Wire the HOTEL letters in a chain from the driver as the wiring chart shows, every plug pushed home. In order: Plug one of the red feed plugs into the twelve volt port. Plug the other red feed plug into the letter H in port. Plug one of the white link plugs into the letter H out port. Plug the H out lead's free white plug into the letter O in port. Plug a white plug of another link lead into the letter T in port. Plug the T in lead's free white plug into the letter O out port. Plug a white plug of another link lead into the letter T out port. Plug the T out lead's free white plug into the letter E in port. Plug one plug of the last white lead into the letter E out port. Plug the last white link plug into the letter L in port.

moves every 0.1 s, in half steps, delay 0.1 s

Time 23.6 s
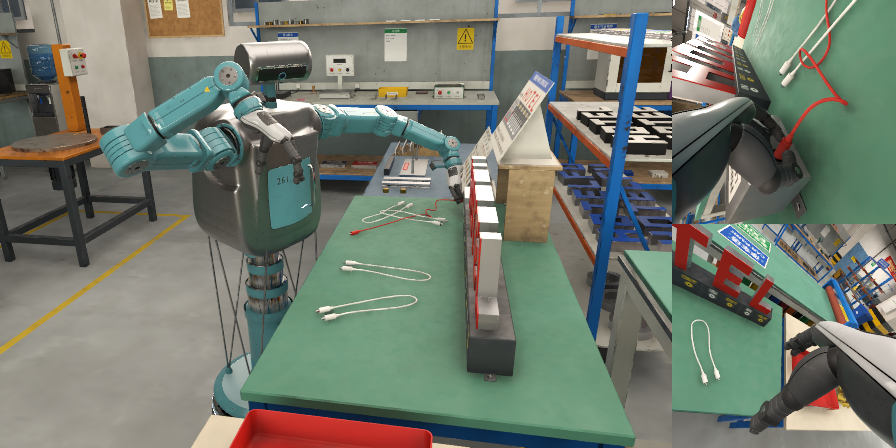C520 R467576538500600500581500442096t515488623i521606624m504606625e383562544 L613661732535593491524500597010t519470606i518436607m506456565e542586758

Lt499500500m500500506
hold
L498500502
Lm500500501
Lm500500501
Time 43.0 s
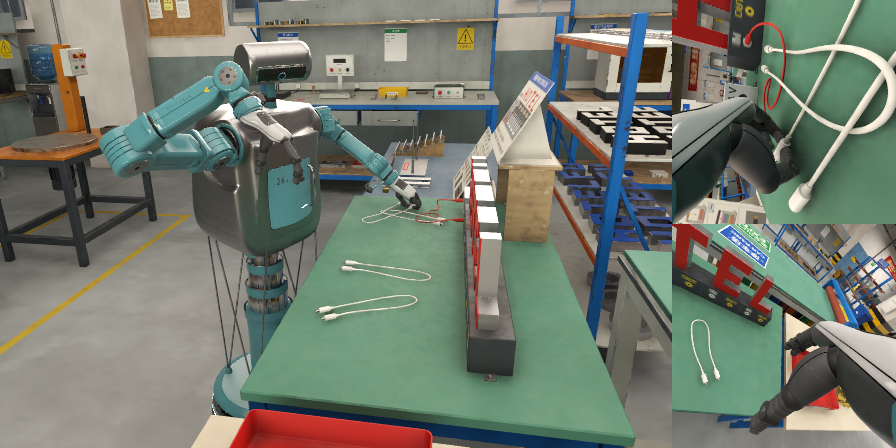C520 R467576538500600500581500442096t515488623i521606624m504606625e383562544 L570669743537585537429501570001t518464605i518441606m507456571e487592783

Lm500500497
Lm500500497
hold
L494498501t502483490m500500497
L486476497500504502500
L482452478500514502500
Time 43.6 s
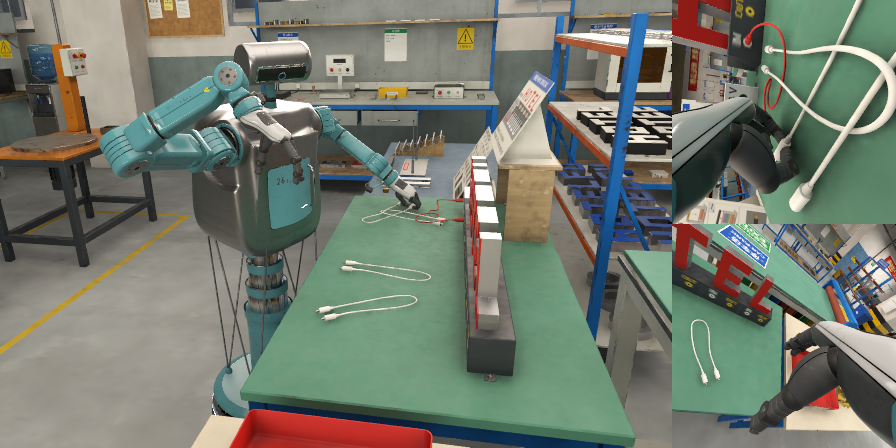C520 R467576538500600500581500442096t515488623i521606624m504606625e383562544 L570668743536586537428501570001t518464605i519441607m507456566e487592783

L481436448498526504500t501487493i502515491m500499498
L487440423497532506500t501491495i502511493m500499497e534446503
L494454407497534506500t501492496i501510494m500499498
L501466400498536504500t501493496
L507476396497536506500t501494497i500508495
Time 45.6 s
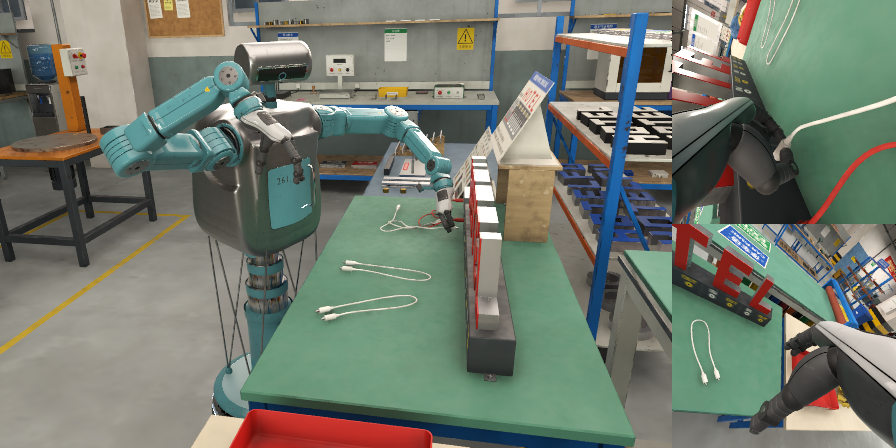C520 R467576538500600500581500442096t515488623i521606624m504606625e383562544 L591661661535593492523499597001t518464605i519442607m507455563e551585744

Lt502487494i502514491m500500499
Lt501492497i501511494m500499498
Lt501493498i501510495m500500499
L500500500
Li502510494
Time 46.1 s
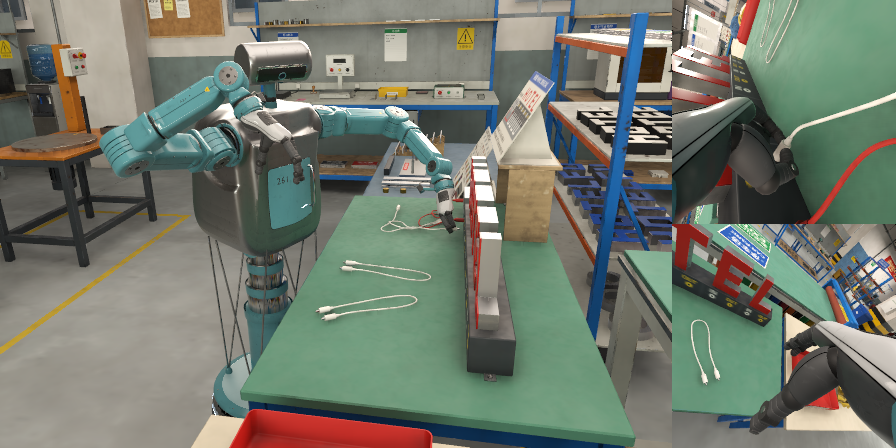C520 R467576538500600500581500442096t515488623i521606624m504606625e383562544 L592662661536593492523499597002t517465606i518442608m507454561e551586744

hold
hold
L502496496500496502500
L507492495500492504500
L510494495
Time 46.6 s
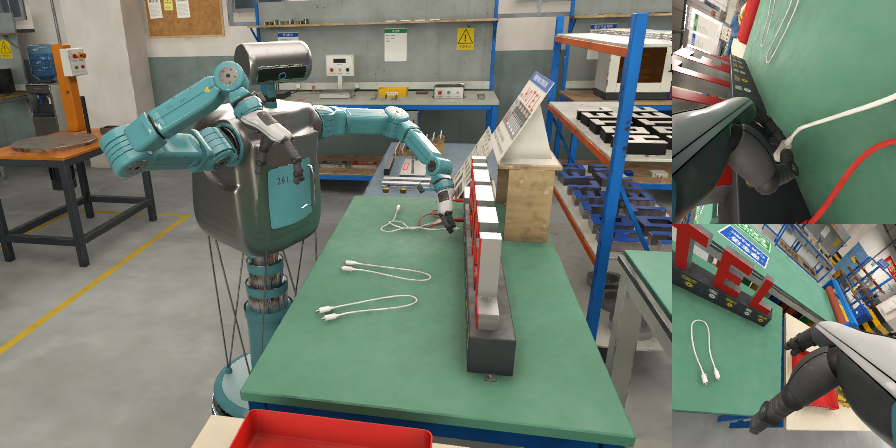C520 R467576538500600500581500442096t515488623i521606624m504606625e383562544 L592661661535593492522500598002t517465606i518442608m507455562e551585744

L514498495
L516500495
L512500497
L510500499
L510500499t501490496i502510493m500500501
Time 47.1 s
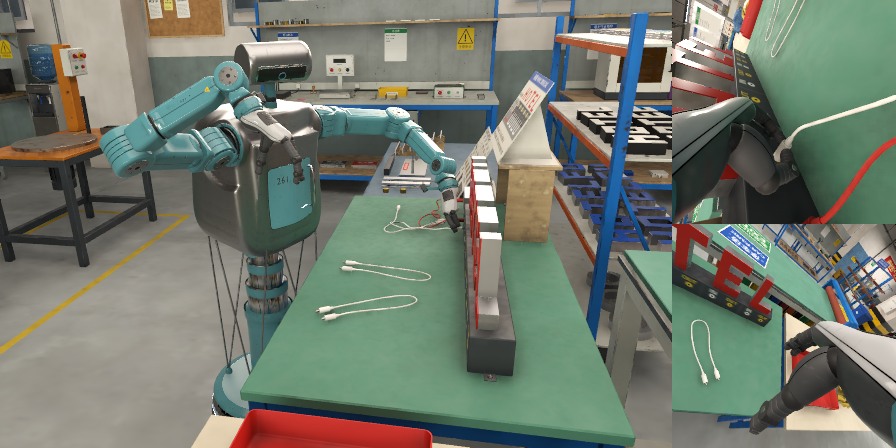C520 R467576538500600500581500442096t515488623i521606624m504606625e383562544 L595661660534594493520500598002t517465606i518442608m507455562e552586742

L508500499t502488495i503512492
Lt502486493i503514491
Lt502484492i504516490
Lt502483491i504517488
Lt502481490i504519487
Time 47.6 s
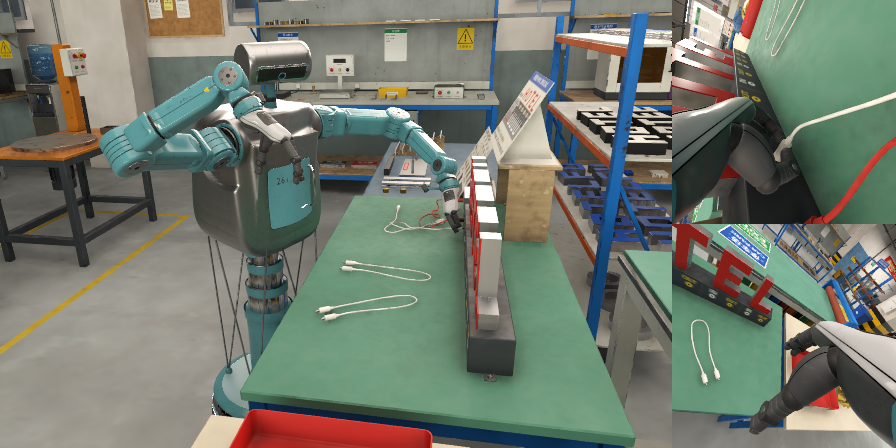C520 R467576538500600500581500442096t515488623i521606624m504606625e383562544 L595661660534594493520500598001t518465606i518442608m507455563e552586741

hold
L508498503
L510498501i504519486
L512498501
L514498499
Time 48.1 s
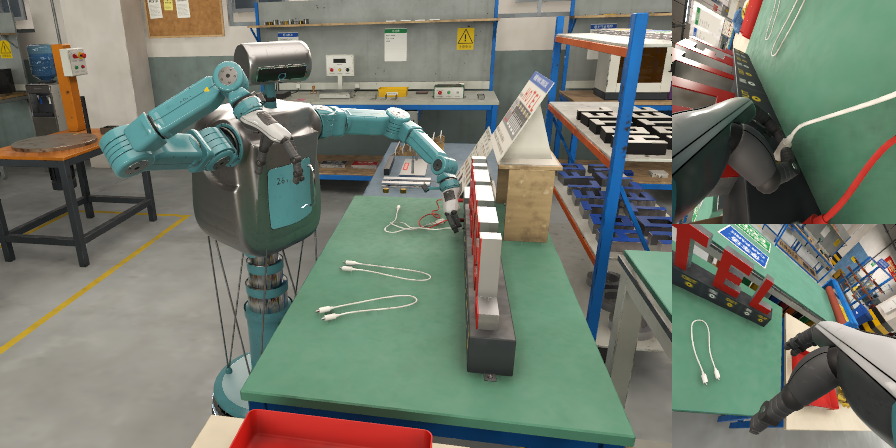C520 R466576538500600500581500442096t515488623i521606624m504606625e383562544 L596661660534594493520500598001t519464606i519442608m507455563e552586741

L516498499
L516496499
L518496500
L520496500
L522496500
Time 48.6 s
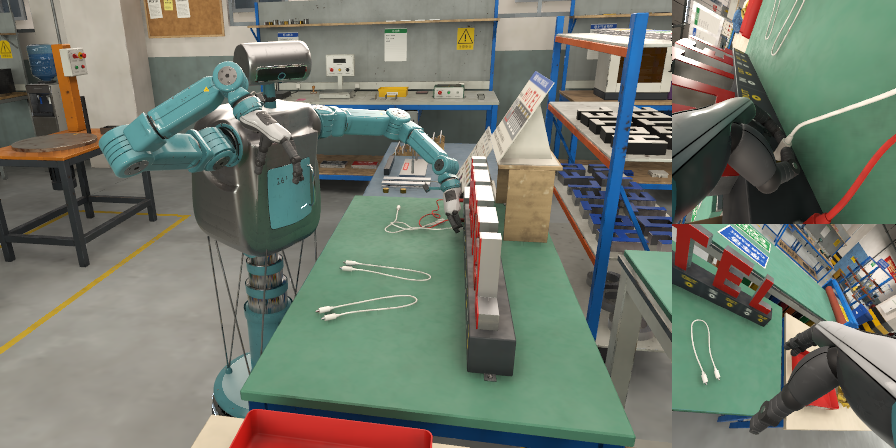C520 R466576538500600500581500442096t515488623i521606624m504606625e383562544 L596661660534594493520500598001t519464605i519442608m507455563e553587741

L518498500
hold
hold
hold
L510498501t500491496i502511494
L504500500t500500501i500501500
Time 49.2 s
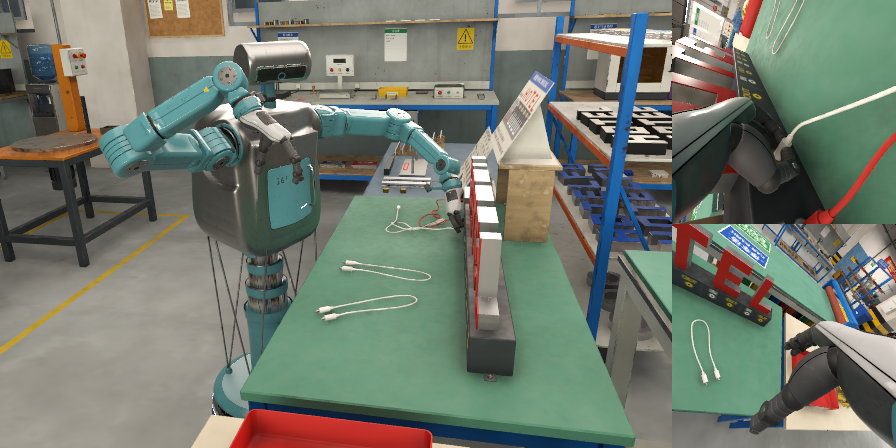C520 R466576538500600500581500442096t515488623i521606624m504606625e383562544 L597661659534594493521500598001t519464605i519442607m507455563e553587740

Lt500501500i500499500
Lt500501500i499498500
Lt500502500i500498500
Lt500503500i500498500
Lt499507502i499494500m500501504
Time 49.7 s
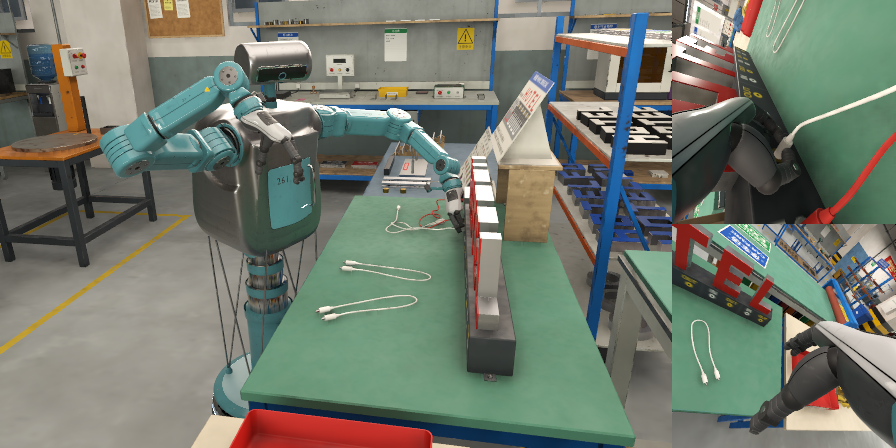C520 R467576538500600500581500442096t515488623i521606624m504606625e383562544 L598661660534594493520500598004t519467606i518440608m507455563e553587740

L498500500t499505501m500501505
Lt498502500i499497500m500501510
L500500500m500500508
L495492506500496500500m500500506
L482478516500492500500
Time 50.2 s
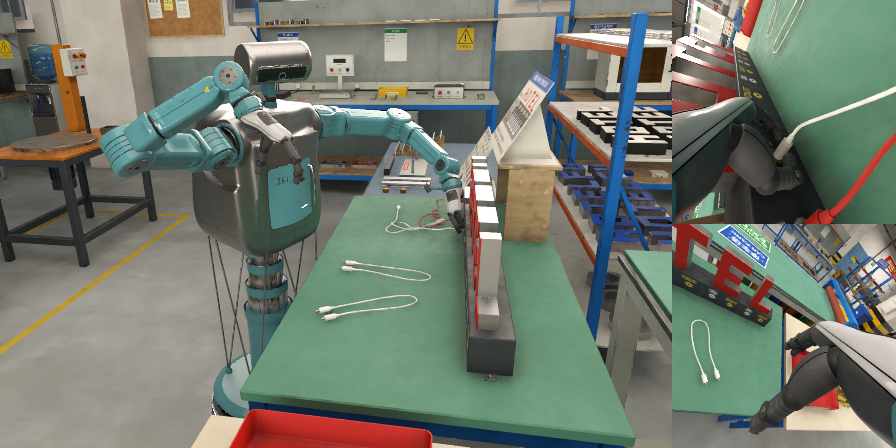C520 R467576538500600500581500442096t515488623i521606624m504606625e383562544 L598661659534594493520500598011t518472607i517434608m507456572e553587740

L473470538500480498500
L467470559500464496500
L465474575501454494500
L468480584501450494500
L476486588501448494500
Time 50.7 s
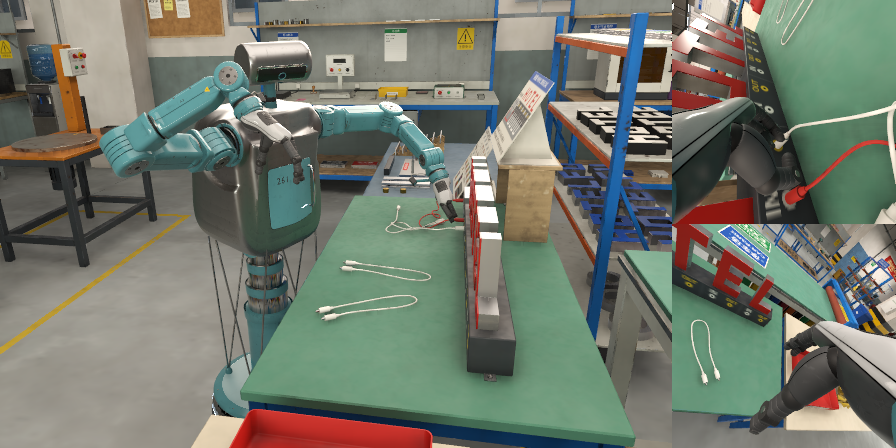C520 R467576538500600500581500442096t515488623i521606624m504606625e383562544 L591654671538593502497499600011t517472606i517434608m507456574e545582754

L480490589501446492500
L480492591503446492500
L482494591503448494500
L482498593503448494500
Re498500500 L484502593505448494500e455498532
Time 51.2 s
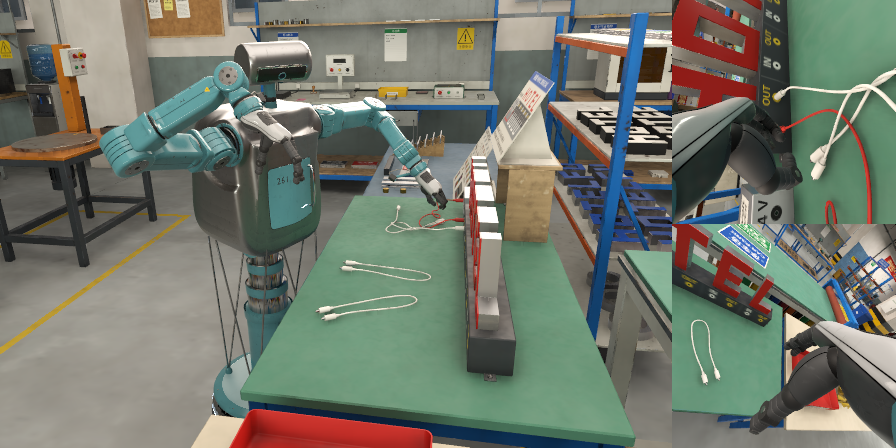C520 R467576538500600500581500442096t515488623i521606624m504606625e383562544 L585651696538590521451500587011t517472606i517434608m507456574e531579769

L484502591507448495500
L484502591507448495500
L484504589506450497500
L486504583506454497500
L490504571504462498500
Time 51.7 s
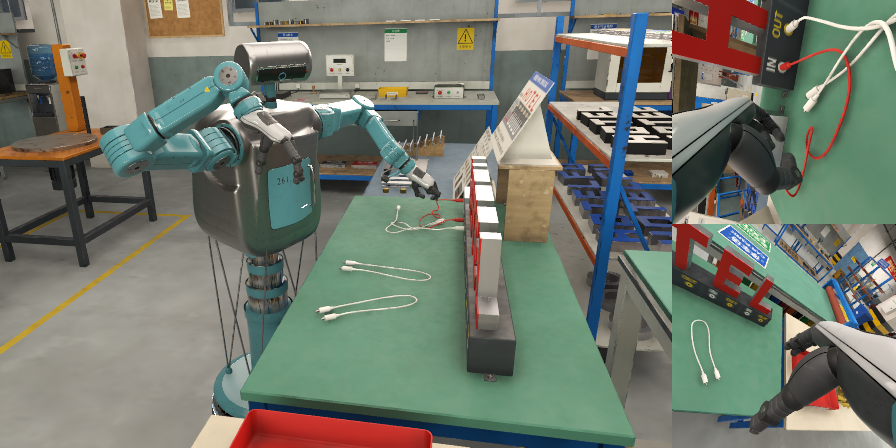C520 R467576538500600500581500442096t515488623i521606624m504606625e383562544 L580652720528587540417500556011t517472606i517434608m507456574e520578776

L493504558504476498500
L494504540502488500500
L496502520
L500500504
hold
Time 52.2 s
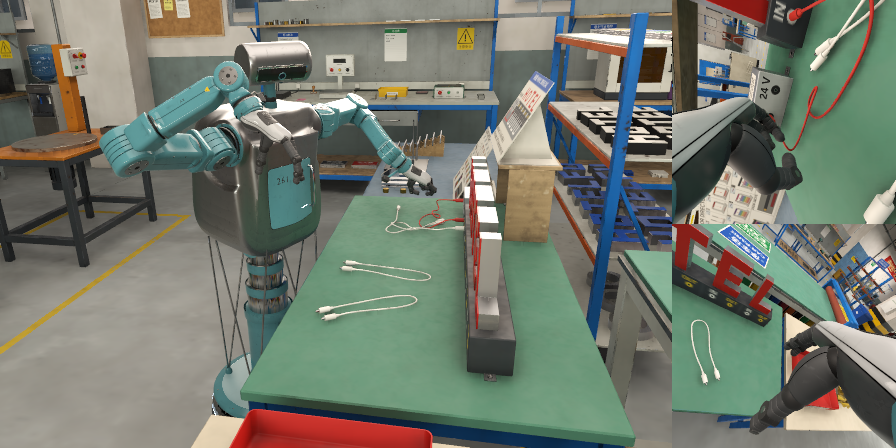C520 R467576538500600500581500442096t515488623i521606624m504606625e383562544 L578652734520586547408500538011t517472606i517434608m507456574e515577778

hold
hold
hold
B501497504
B504487517
B509473536
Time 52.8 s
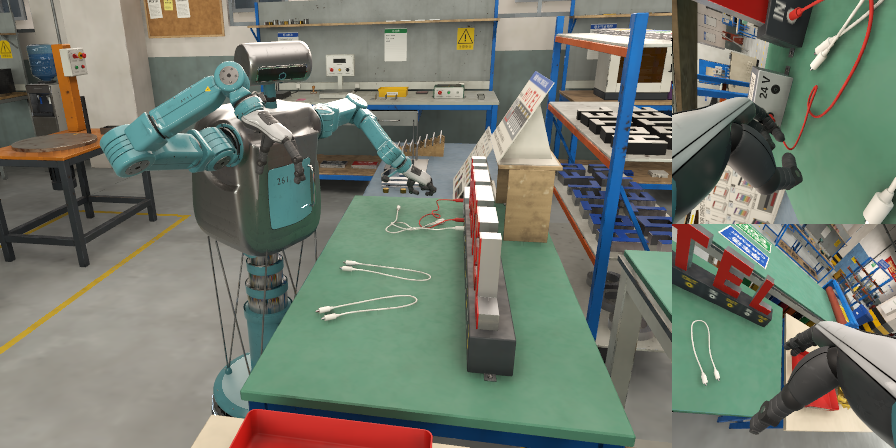C520 R468576538500600500582500442096t515488623i521606624m504606625e384562543 L577652734519586547407500538011t517472606i517434608m507456574e515577778

B514461550
B516457556
B515460552
B512470540
B506484522
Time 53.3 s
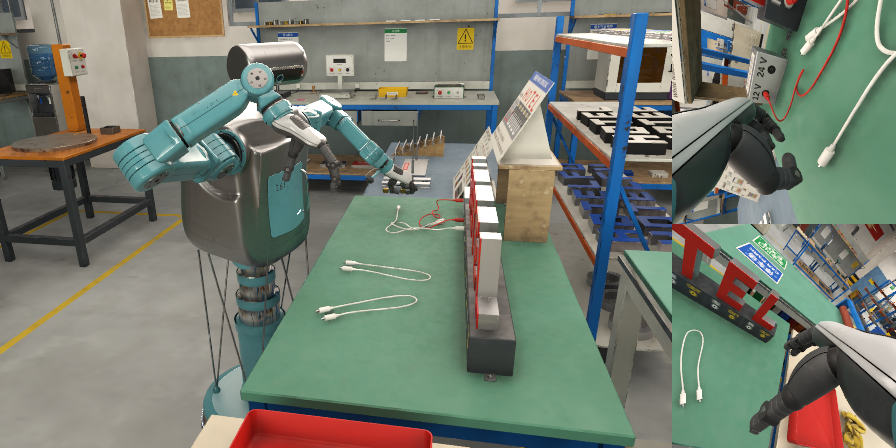C520 R487576524500600500591500458096t515488623i521606624m504606625e402562517 L558652738510586550402500520011t517472606i517434608m507456574e490577771

hold
L500502504500500500500
hold
hold
hold
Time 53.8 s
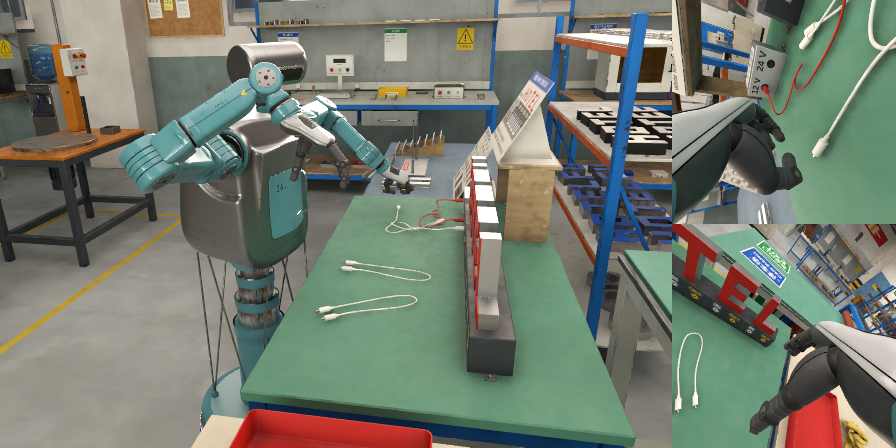C520 R489576524500600500592500460096t515488623i521606624m504606625e407562512 L556652739509586550402500518011t517472606i517434608m507456574e485577769

hold
L500502500
L500516500
L500530502
L498542502
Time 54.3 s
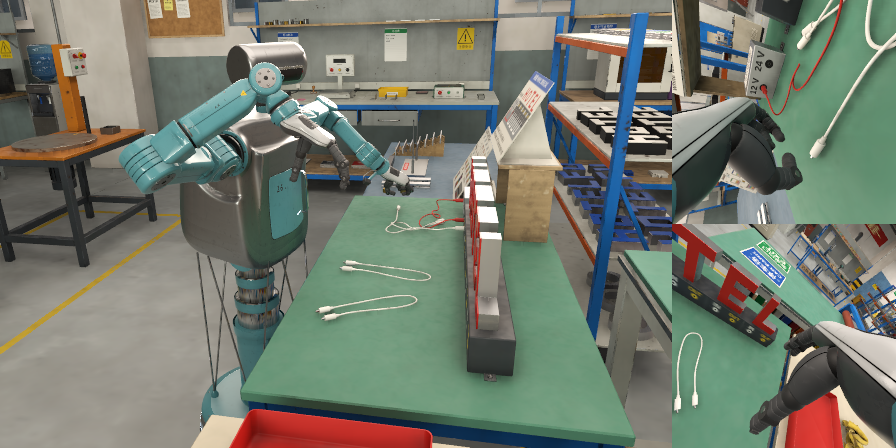C520 R489576524500600500592500460096t515488623i521606624m504606625e407562512 L556654739509586550402500518011t517472606i517434608m507456574e486577769

L498546502
L498544500
L500538500
L500532500
L500528500
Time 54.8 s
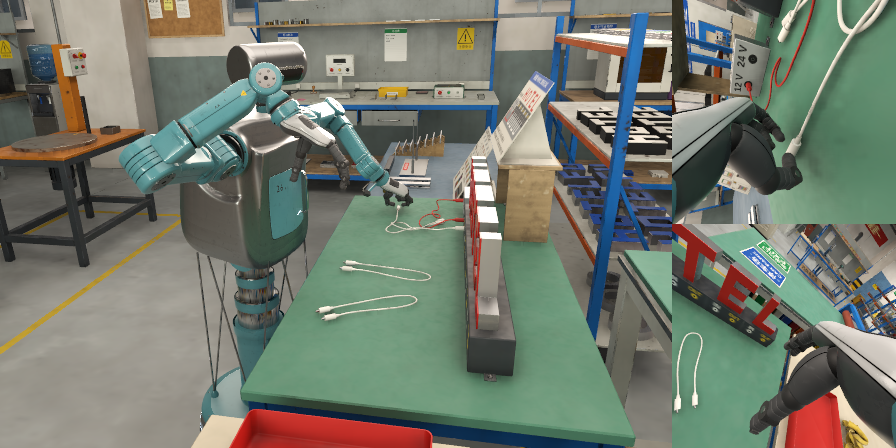C520 R489576524500600500592500460096t515488623i521606624m504606625e407562512 L556665739509586551402500518011t517472606i517434608m507456574e492579767

L500522500
L500516500
L498510500
L498510500t501498500i500502500
Lt501496501i501504501
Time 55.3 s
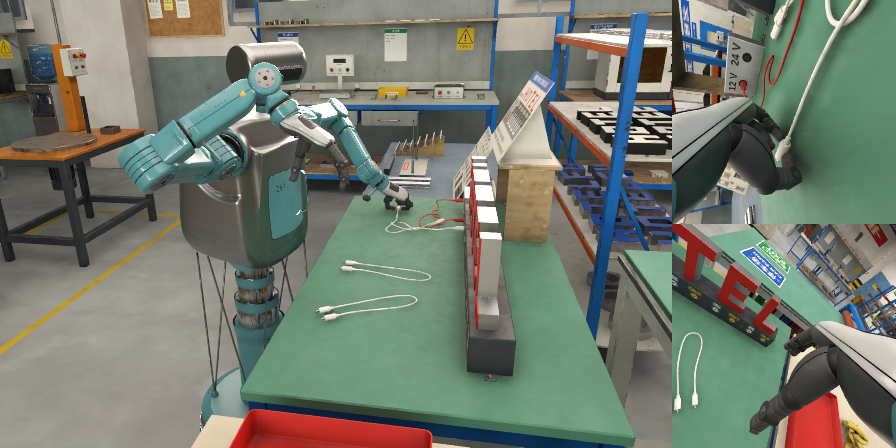C520 R489576524500600500592500460096t515488623i521606624m504606625e407562512 L556668739510586550402501518011t517471606i518435607m507456574e495580766

hold
Lt501496500i500504501
Li500504501
Lt501498500i500504501
Lt501498501
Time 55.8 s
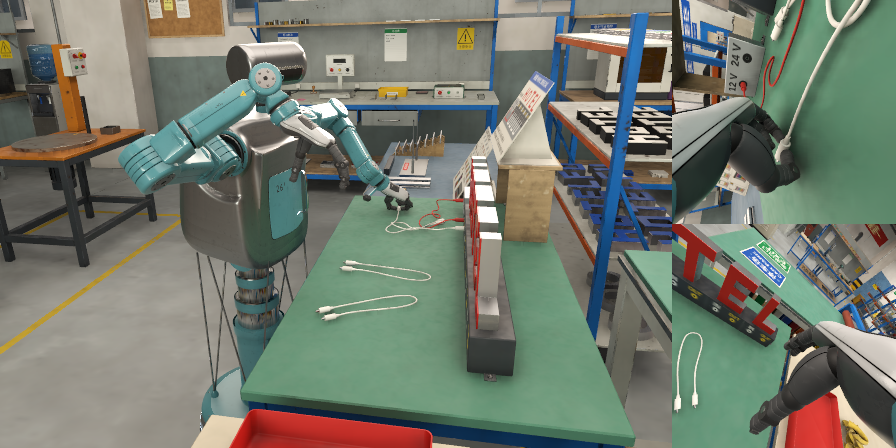C520 R489576524500600500592500460096t515488623i521606624m504606625e407562512 L556668739510586550402501518004t517467606i518439607m507456574e496580766

Lt501500499i501502499
Lt502492496i502509496m500500498
Lt502485491i503515491m500500497
Lt503483491i503516491m500500497
Lt503482490i503517491m500500497
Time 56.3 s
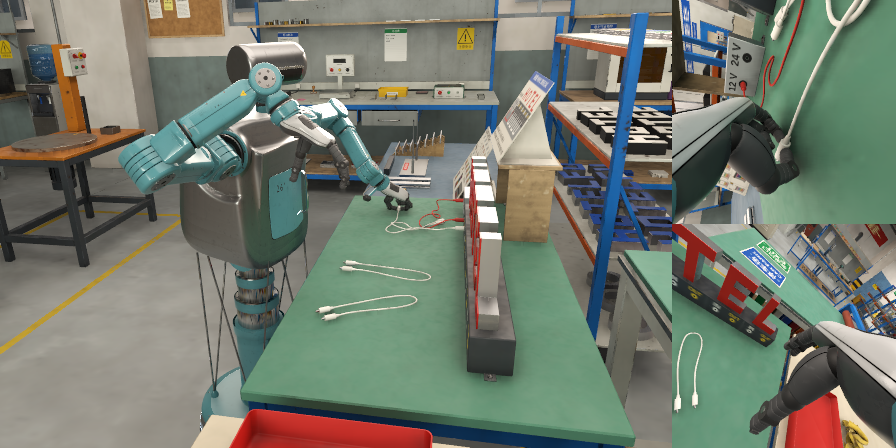C520 R489576524500600500592500460096t515488623i521606624m504606625e407562512 L556668739510586550402501518002t518465605i519440606m507456572e496580766

Lm500500497
Lm500500497
Lm500500497
hold
L499500494502502502500m500500497
L502486478500508502500
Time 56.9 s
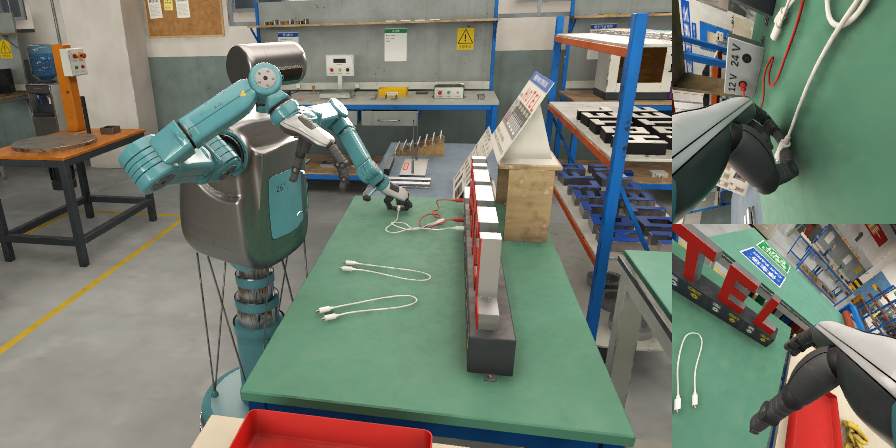C520 R489576524500600500592500460096t515488623i521606624m504606625e407562512 L556668738510586550402501518002t517465605i518440607m507456567e496580766

L508472453500520500500m500500497
L515464427498534500500t501485491i503514492m500500497
L518468407498544502500t500489494i502510495
L521476401498550502500t500493496i502508497m500499498
L521482401496550502500
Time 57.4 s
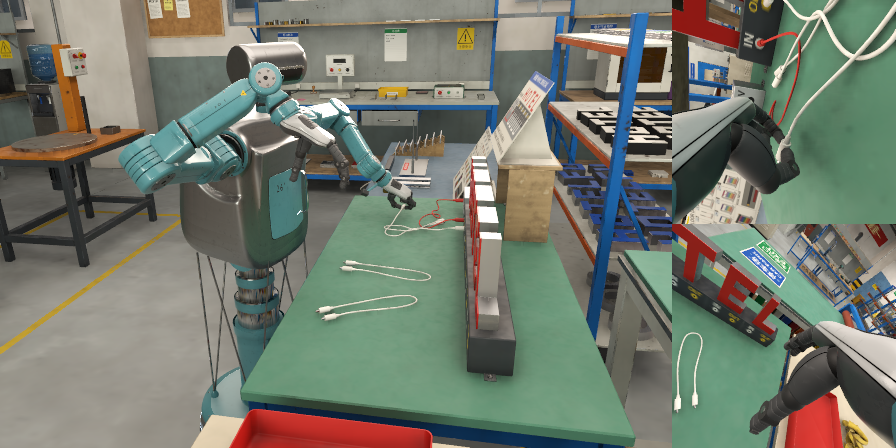C520 R489576524500600500592500460096t515488623i521606624m504606625e407562512 L560662721521587545410500544002t518465606i518441607m507456563e497580765

L519486401496550502500t501492495i502509495m500499500
L521488399496548504500t501492496i501507496
L521490399498548504500
L523492400498550502500i500507496
L523494400498550502500
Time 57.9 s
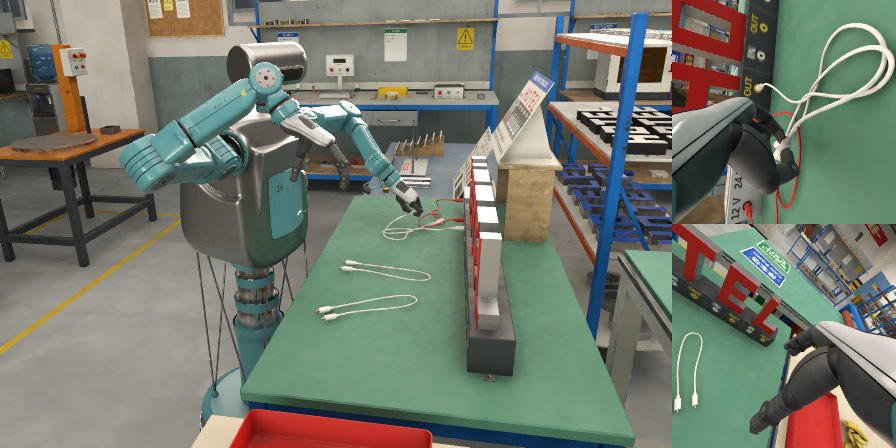C520 R489576524500600500592500460096t515488623i521606624m504606625e407562512 L566658695536588530438499578002t518465606i520441608m507455562e507582760

L525496402498548504500t501491495i501508495e560500457
L525498400498548504500t501489494i502510494e563494451
L529498402498548504500t501487493i502512493e565488442
L527502402498550504500t502485492i502514492e566488432
L528504408500546504500t502483490i502515490
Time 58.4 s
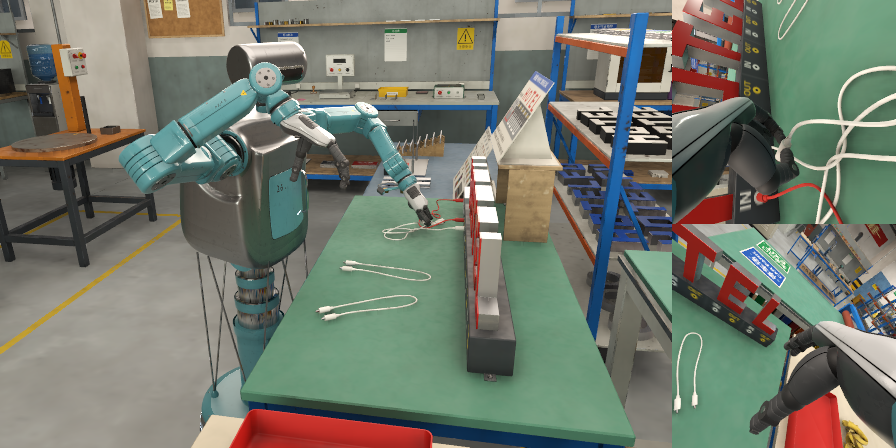C520 R489576524500600500592500460096t515488623i521606624m504606625e407562512 L573658668543590511477499597002t517465606i518441607m507455562e523582748

L527504418500542504500t503482489i504517489
L525504426500538504500
L523504442500530502500t503481489i503519488
L524504458500522500500t502484491i503516490
L523504468500518500500t501488494i502513493m500500499
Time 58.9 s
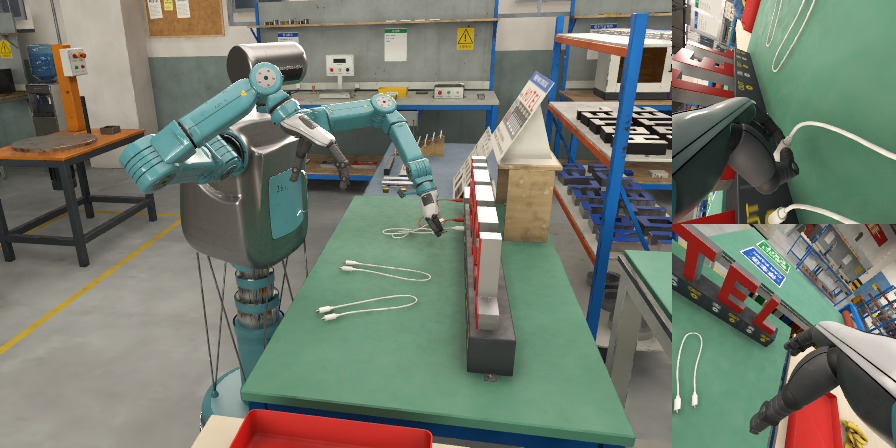C520 R489576524500600500592500460096t515488623i521606624m504606625e407562512 L580659648541591497511499599001t518464606i518442607m507455562e538572727

L519506468500518502500t501491496i502510495
L521508470498516502500t501489494i499511493
L525510470t504487493i496512492
L524510480t504485492i501515490m500500501
L513504489500502500500i503514491
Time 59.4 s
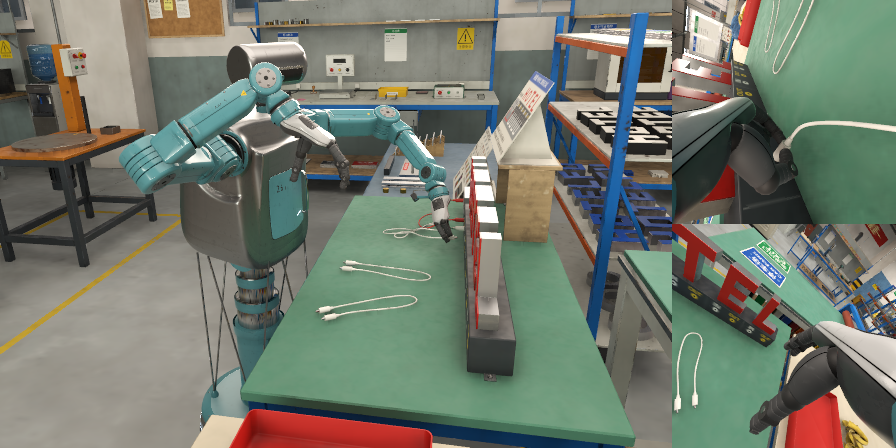C520 R489576524500600500592500460096t515488623i521606624m504606625e407562512 L586661640540591491523500597001t517465606i519442608m507455561e541581721

Lt503487493i502513492
Lt502491496i501509495
Lt502492496
hold
hold
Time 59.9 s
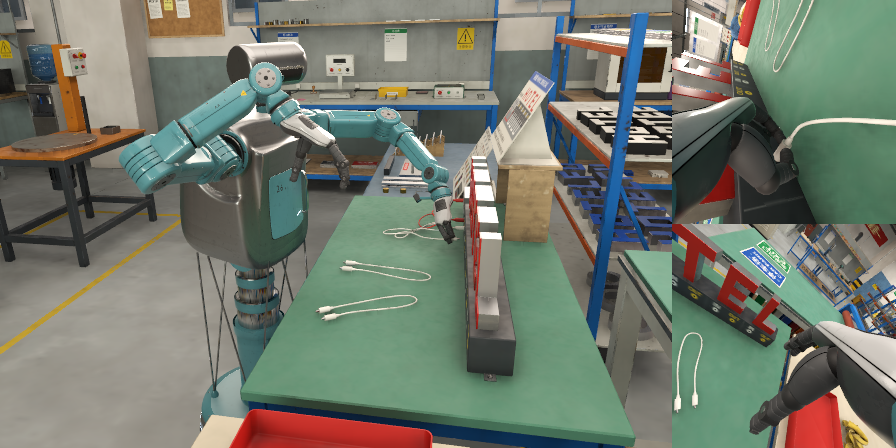C520 R489576524500600500592500460096t515488623i521606624m504606625e407562512 L587661639540591491523500597002t517465606i519442608m507455562e541583719

hold
L502500500
hold
hold
hold
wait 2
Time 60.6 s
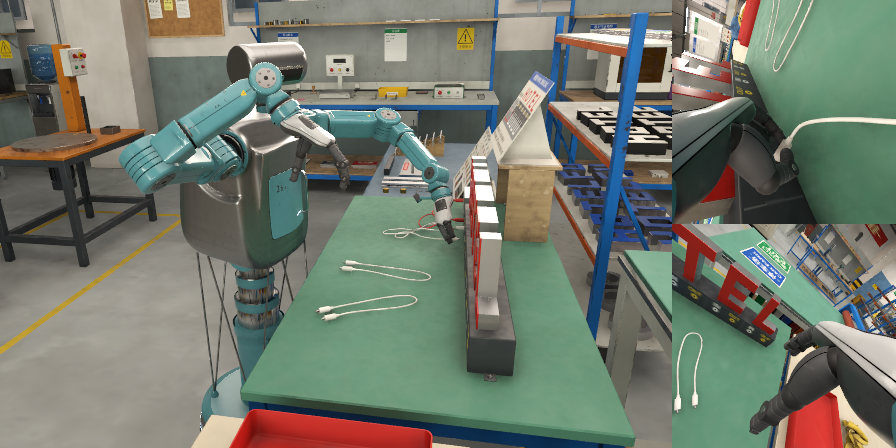C520 R489576524500600500592500460096t515488623i521606624m504606625e407562512 L587661639540591491523500597002t518465606i519442608m507455562e541583719

hold
L504496498503500508500
L508492497505500514500
L512492495503500512500
L514498495
L512500497
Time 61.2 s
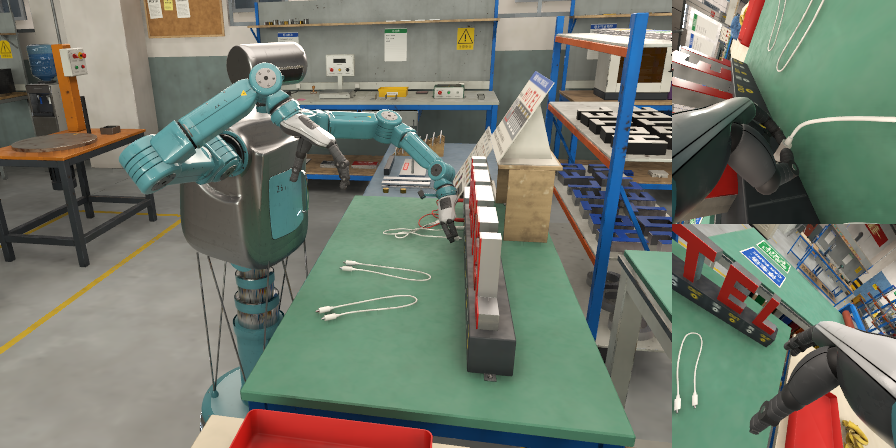C520 R489576524500600500592500460096t515488623i521606624m504606625e407562512 L589660639533594493524499597002t518465606i519442608m507455562e542584717

L512500497
L510500499
L510500499
Lt502489495i502511493
Lt501487495i502513492
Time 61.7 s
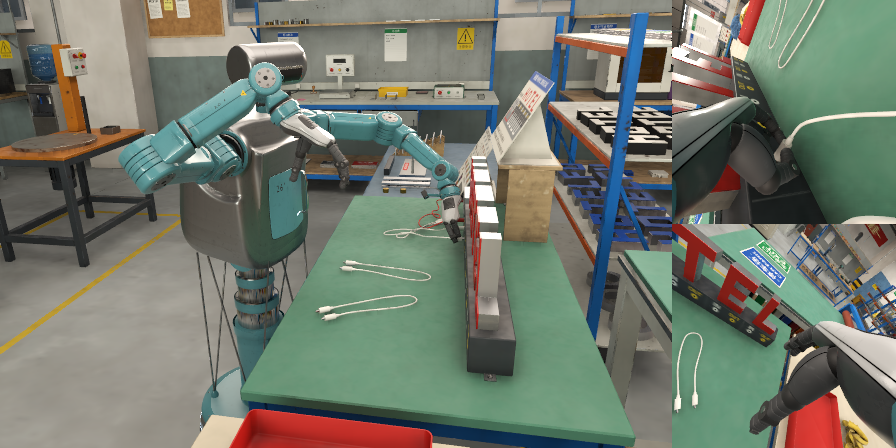C520 R489576524500600500592500460096t515488623i521606624m504606625e407562512 L591660638533594493524499597002t518465606i519442608m507455562e542586715

Lt502485493i503514490
Lt502484491i502516489
Lt502482490i500517488
Lt502481489i503518487
hold
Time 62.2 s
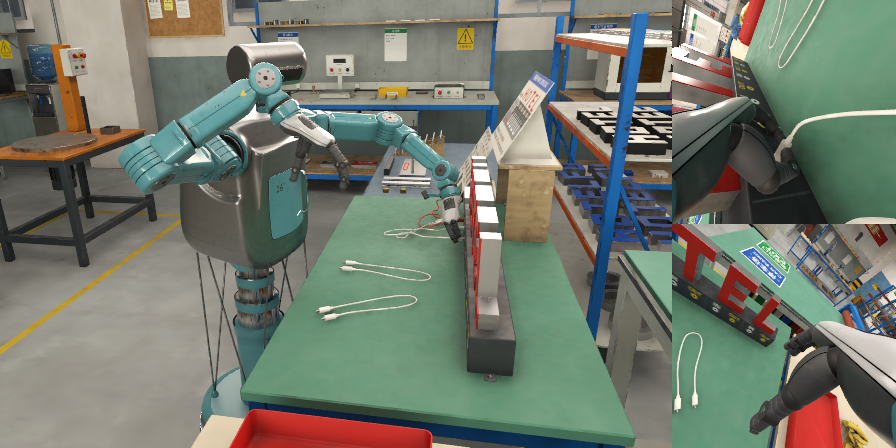C520 R489576524500600500592500460096t515488623i521606624m504606625e407562512 L591660638533594493524499597001t519465606i519442607m507455562e542586714

hold
L506498501
L508498503
L510498503
L514498501
L516498501
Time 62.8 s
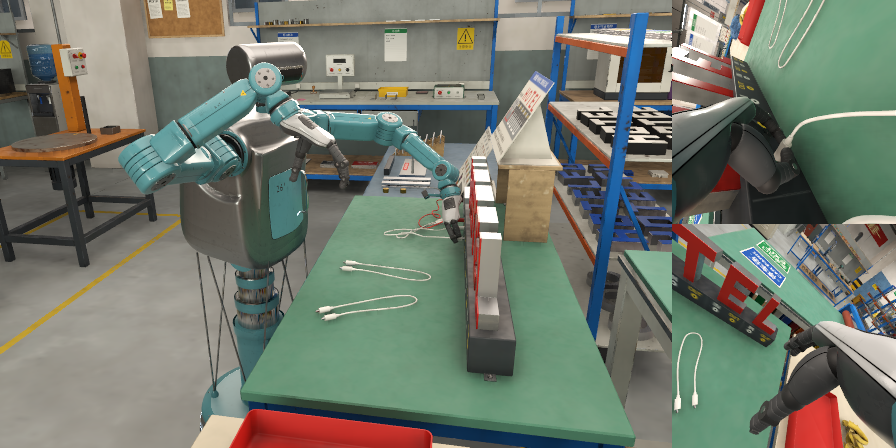C520 R489576524500600500592500460096t515488623i521606624m504606625e407562512 L591660638532594493524499597001t518465606i519442607m507455562e542586714

L518498502
L520496502e503498492
L522496500e503496490
L524496500498498498500
L520496502
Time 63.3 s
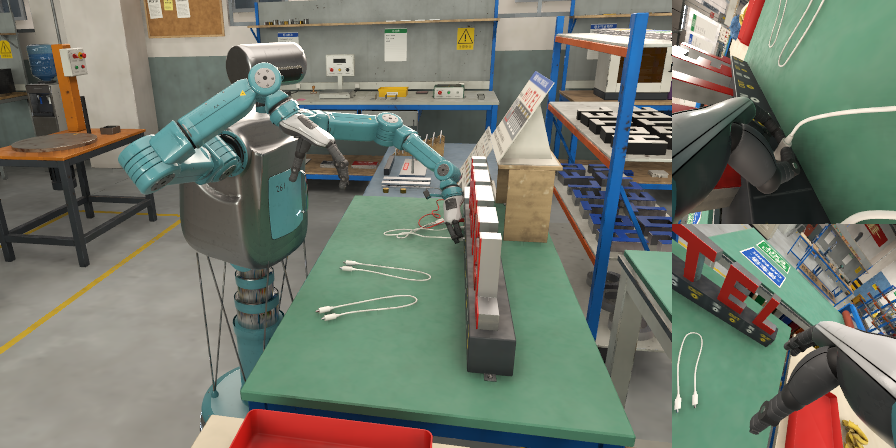C520 R489576524500600500592500460096t515488623i521606624m504606625e407562512 L592660638532594493524499597001t519464605i519442607m507455562e543586713

L518494502
hold
hold
L510498501t501486494i503515491
L504500500t500495498i501506497
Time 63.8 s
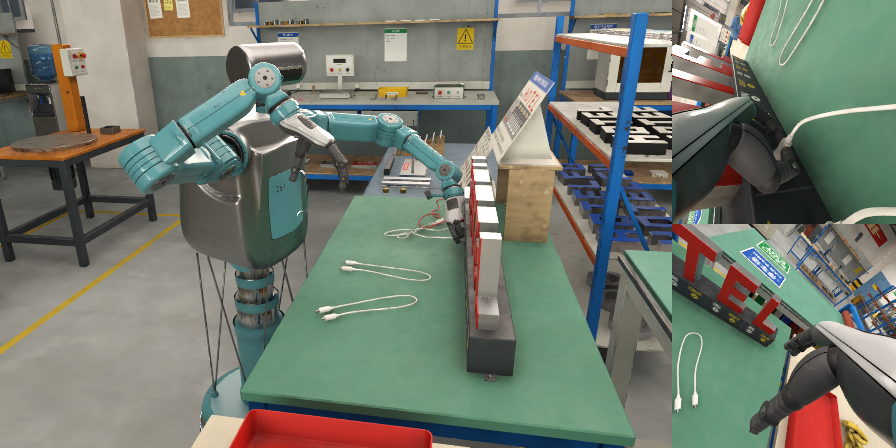C520 R489576524500600500592500460096t515488623i521606624m504606625e407562512 L593661638532594492525499597001t519464605i519442607m507455562e543586712

Lt500501500i501500500
Lt500501500i500499500
Lt500502500i500498500
Lt500502501i500498500
L500500502t500506501i500495499m500501502
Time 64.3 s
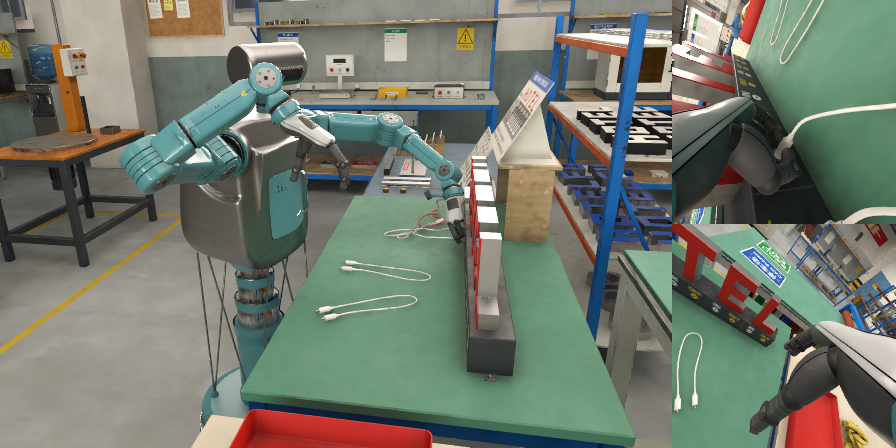C520 R489576524500600500592500460096t515488623i521606624m504606625e407562512 L593661638533594492524500597004t519466606i519439608m507455562e543586713

Lt499506502i499494500m500501506
Lt499503500i499496500
Lm500500506
L495492508500498500500t499500499m500500506
L486476523500494500500
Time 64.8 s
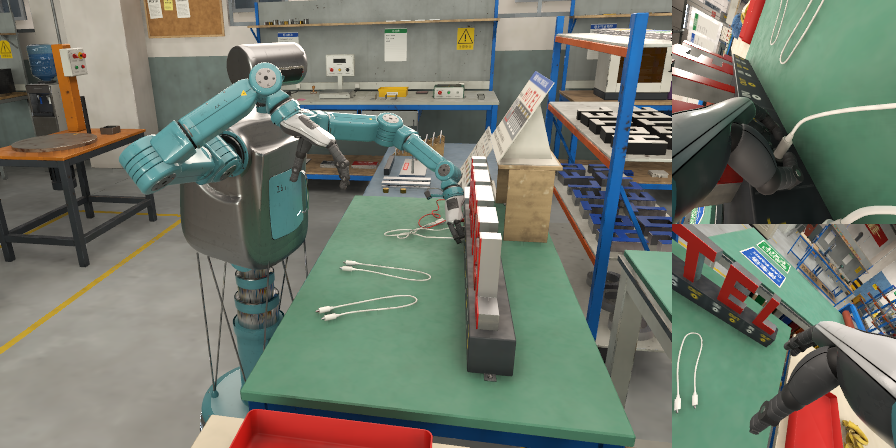C520 R489576524500600500592500460096t515488623i521606624m504606625e407562512 L593660638533594492523500597012t518472607i518434607m507456569e543586713

L481466551500488498500m499500504
L483464583501478494500e473450580
L489470603499472494500e460450591
L492476608499472494500e452470590
L496484610498472496500e444492589
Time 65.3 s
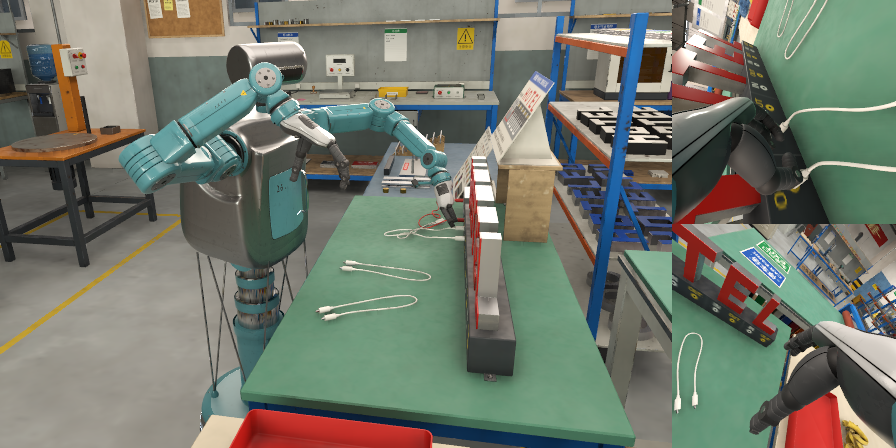C520 R489576524500600500592500460096t515488623i521606624m504606625e407562512 L590652657538593498506500600012t518472606i518434608m506456574e537576729

L502486613501470494500e438508585
L504488613501470494500
L506490613501470494500
L506492613503470494500
L508494613503470494500
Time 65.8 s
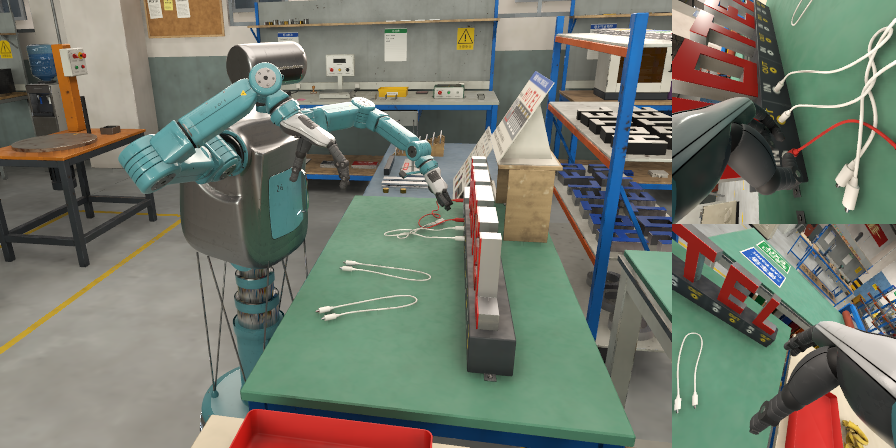C520 R489576524500600500592500460096t515488623i521606624m504606625e406562512 L590649687542590508480500598012t518472606i518434608m506456574e521577750

L510494613503470494500
L510496613503470494500
L510496611503470494500
L510498611505470494500
L510498607505472494500
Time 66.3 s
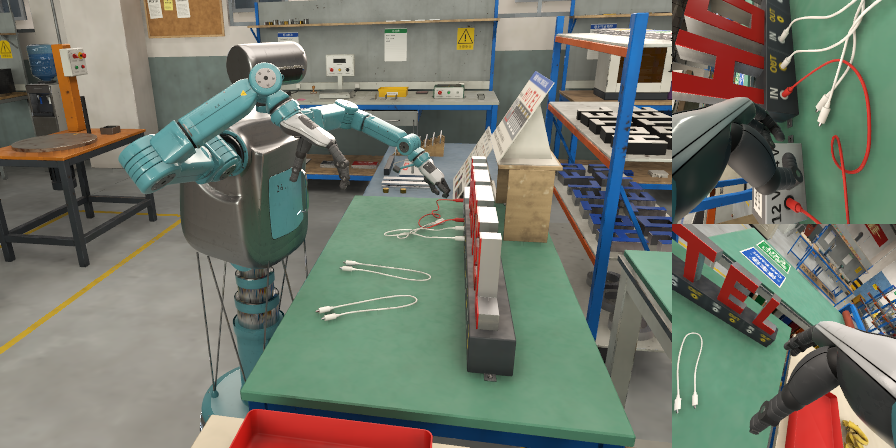C520 R489576524500600500592500460096t515488623i521606624m504606625e406562512 L592648717542588522454500589012t518472606i518434608m506456574e506579761

L511498599505474494500
L510498585502480496500e473508510
L508500567502488498500e481508506
L504500543e490506503
L502498518
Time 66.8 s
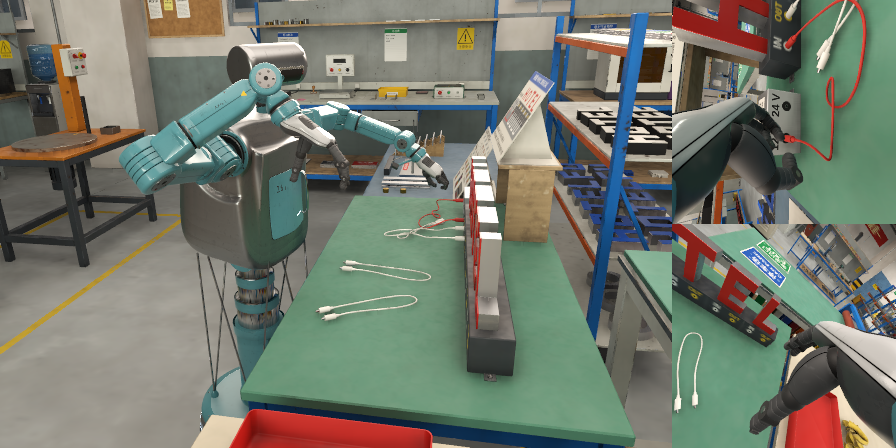C520 R489576524500600500592500460096t515488623i521606624m504606625e407562512 L595647739541586531439500580012t518472606i518434608m506456574e498581765

hold
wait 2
L500500500
B501497500
B503486499
L500500498 B505471499
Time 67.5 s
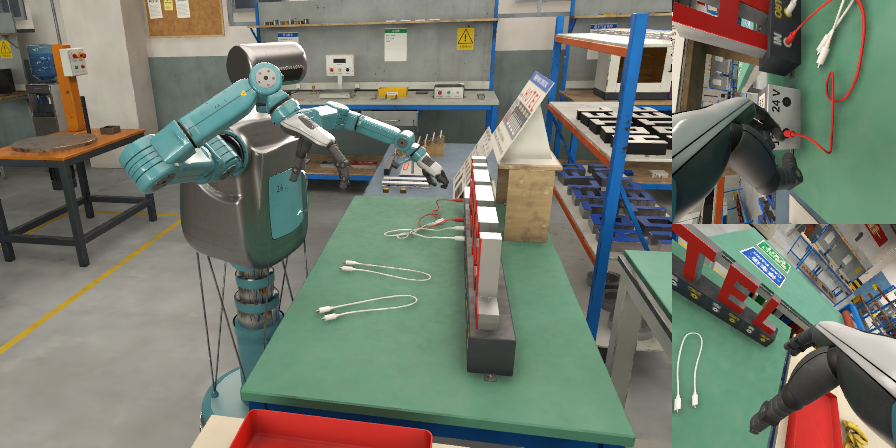C520 R489576524500600500592500460096t515488623i521606624m504606625e407562511 L595647740541586531439500580012t518472606i518434608m506456574e498581764

B508457498
B509448498
B510445498
B510449498
B508457499
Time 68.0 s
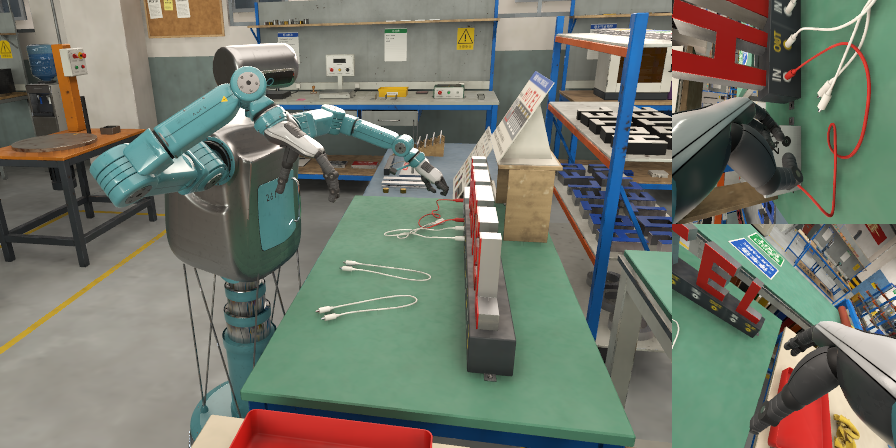C520 R483576500500600500592500460096t515488623i521606624m504606625e400562489 L590647716541586531440500580012t518472606i518434608m506456574e493581741

B506469499
B503484499
hold
hold
hold
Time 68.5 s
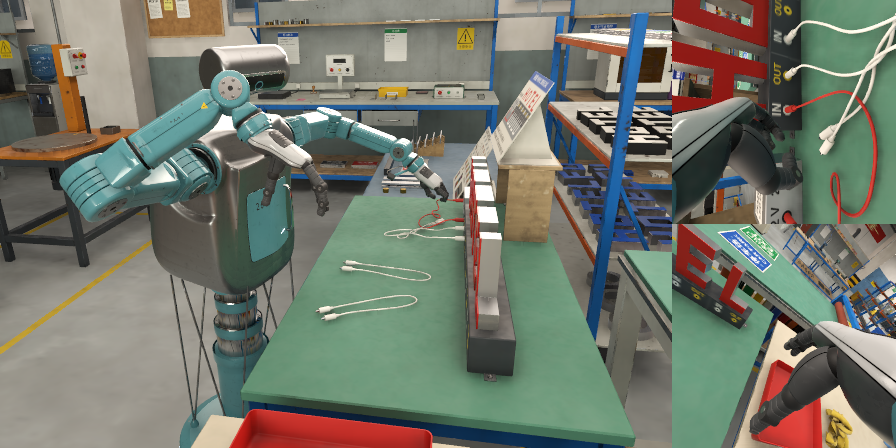C520 R479576485500600500591500460096t515488623i521606624m504606625e396562474 L587647701541586531440500580012t518472606i518434608m506456574e490581726

hold
hold
hold
L500504502
L500516500
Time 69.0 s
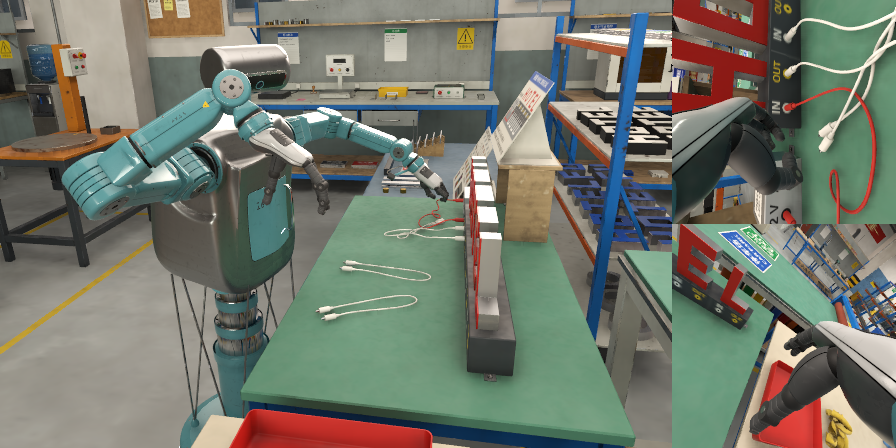C520 R479576486500600500591500459096t515488623i521606624m504606625e396562475 L587647701541586531440500580012t518472606i518434608m506456574e490581727

L500530500
L500540502
L500544504
L500548502500498500500
L500548502
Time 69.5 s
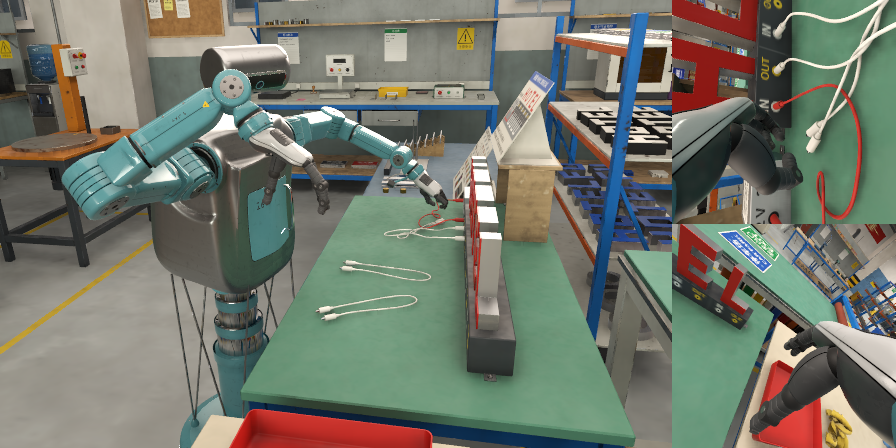C520 R479576486500600500591500460096t515488623i521606624m504606625e396562475 L587655702541586531440500580012t518472606i518434608m506456574e493581726

L500544500
L498538502
L500530500
L500522500
L496514504
